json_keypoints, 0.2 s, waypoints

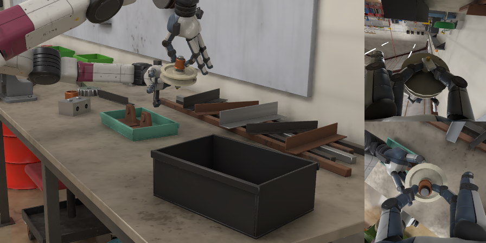R 722 -49 259, 12 35 -93, 56 -80 -22, 24, tips 0 -22 144, 23 83 144, 0 20 146, -23 88 141. L 718 -26 194, 0 -100 6, 100 0 -1, 11, tips 0 18 144, 23 -89 140, 0 -10 145, -23 -82 144. Camera -52 -1378 470, 49 84 -25, 86 -50 1
{"right": {"points": [707.7, -90.3, 371.1, 709.3, -31.2, 264.4, 734.2, -66.4, 254.4], "thumb": [0.0, -22.4, 144.3], "index": [23.0, 83.0, 143.7], "middle": [0.0, 19.6, 146.3], "ring": [-23.0, 88.2, 140.6]}, "left": {"points": [718.5, 94.2, 186.4, 733.3, -25.7, 193.8, 702.7, -25.5, 194.0], "thumb": [0.0, 18.5, 144.0], "index": [23.0, -89.0, 140.0], "middle": [0.0, -9.9, 145.3], "ring": [-23.0, -81.7, 144.0]}}

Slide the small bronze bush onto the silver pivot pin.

{"right": {"points": [707.2, -88.5, 366.1, 708.6, -28.9, 259.5, 734.1, -65.0, 249.3], "thumb": [0.0, -23.8, 144.3], "index": [23.0, 84.7, 143.1], "middle": [0.0, 21.2, 146.3], "ring": [-23.0, 89.0, 139.7]}, "left": {"points": [718.3, 94.2, 187.1, 727.9, -25.6, 194.7, 707.5, -25.5, 194.8], "thumb": [0.0, -3.5, 134.0], "index": [23.0, -89.6, 140.1], "middle": [0.0, 24.2, 122.3], "ring": [-23.0, -81.4, 144.2]}}
